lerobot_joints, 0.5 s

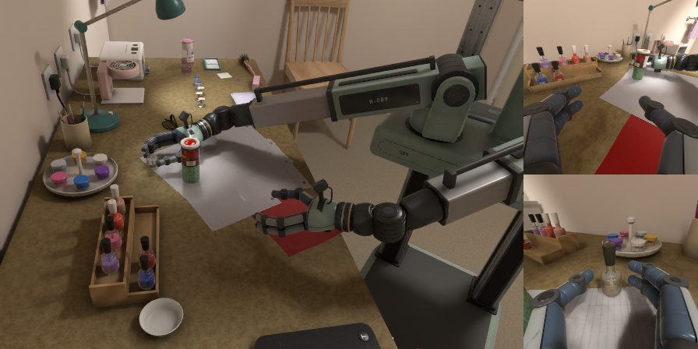R joints 71 69 206 92 -58 -19, 477 -773 35, 96 -20 -17, -21 -98 0, 48, tips 0 -33 146, 12 32 147, -12 32 147. L joints -37 74 124 89 -39 -10, 517 -379 96, 21 -95 -23, -98 -21 0, 80, tips 0 49 145, 12 -48 147, -12 -48 147. Torso joints 544. Camera 1099 -67 656, -70 -41 -58, -55 83 8
{"right_j1.pos": 70.9, "right_j2.pos": 68.9, "right_j3.pos": 206.4, "right_j4.pos": 91.6, "right_j5.pos": -57.6, "right_j6.pos": -18.7, "right_grip.pos": 38, "right_thumb_x.pos": 0.0, "right_thumb_y.pos": -33.0, "right_thumb_z.pos": 145.8, "right_index_x.pos": 11.5, "right_index_y.pos": 32.1, "right_index_z.pos": 146.8, "right_middle_x.pos": -11.5, "right_middle_y.pos": 32.2, "right_middle_z.pos": 146.6, "left_j1.pos": -37.1, "left_j2.pos": 73.8, "left_j3.pos": 124.5, "left_j4.pos": 89.1, "left_j5.pos": -39.4, "left_j6.pos": -9.7, "left_grip.pos": 63, "left_thumb_x.pos": 0.0, "left_thumb_y.pos": 49.2, "left_thumb_z.pos": 145.1, "left_index_x.pos": 11.5, "left_index_y.pos": -48.1, "left_index_z.pos": 146.6, "left_middle_x.pos": -11.5, "left_middle_y.pos": -47.7, "left_middle_z.pos": 146.8, "t1.pos": 543.5}

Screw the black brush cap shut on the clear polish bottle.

{"right_j1.pos": 70.6, "right_j2.pos": 68.9, "right_j3.pos": 207.7, "right_j4.pos": 88.3, "right_j5.pos": -56.3, "right_j6.pos": -17.2, "right_grip.pos": 38, "right_thumb_x.pos": 0.0, "right_thumb_y.pos": -33.6, "right_thumb_z.pos": 145.7, "right_index_x.pos": 11.5, "right_index_y.pos": 32.3, "right_index_z.pos": 146.8, "right_middle_x.pos": -11.5, "right_middle_y.pos": 32.3, "right_middle_z.pos": 146.5, "left_j1.pos": -37.1, "left_j2.pos": 73.8, "left_j3.pos": 124.5, "left_j4.pos": 89.1, "left_j5.pos": -39.4, "left_j6.pos": -9.7, "left_grip.pos": 64, "left_thumb_x.pos": 0.0, "left_thumb_y.pos": 49.9, "left_thumb_z.pos": 145.6, "left_index_x.pos": 11.5, "left_index_y.pos": -48.5, "left_index_z.pos": 146.9, "left_middle_x.pos": -11.5, "left_middle_y.pos": -48.3, "left_middle_z.pos": 147.0, "t1.pos": 543.5}
